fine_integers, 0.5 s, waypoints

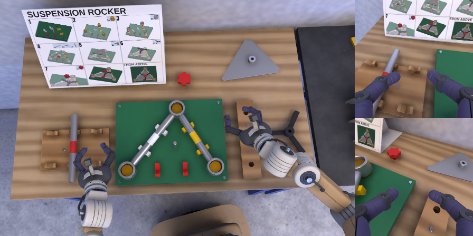R 504 -178 122, 79 15 -59, 19 -98 0, 45, tips 0 -31 146, 0 30 146. L 505 278 134, 84 0 -55, 0 -100 0, 41, tips 0 29 146, 0 -28 146. Base. Camera 245 85 1159, 27 -7 -96, -26 -97 0
50389,-17753,12198,-27163,-2652,-13776,4465,0,-3121,14600,0,3004,14607,50487,27842,13446,-27613,-31,-14971,4067,0,2894,14572,0,-2833,14646,0,0,0

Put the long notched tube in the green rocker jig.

50396,-17629,12219,-27162,-2664,-13795,4481,0,-3145,14604,0,3038,14613,50504,27988,13418,-27608,-39,-14990,4047,0,2899,14570,0,-2808,14639,7944,2866,1666
